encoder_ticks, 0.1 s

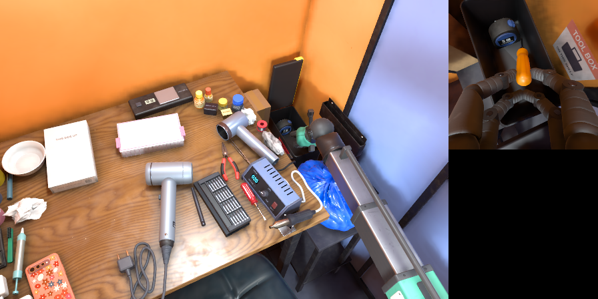R joints 9 163 163 -8 -61 106, 960 -181 113, 46 -20 -86, -40 -92 0, 15, tips 18 -15 145, 18 17 146, -18 5 145, -18 -5 145. Torso joints 396. Camera 294 474 1236, 54 -27 -80, -43 -90 1
2154,163,163,1956,1358,3258,15,18,-15,145,18,17,146,-18,5,145,-18,-5,145,396

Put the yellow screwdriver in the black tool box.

2155,164,164,1957,1355,3257,1,17,10,133,26,-20,125,-18,-29,122,-18,28,122,393
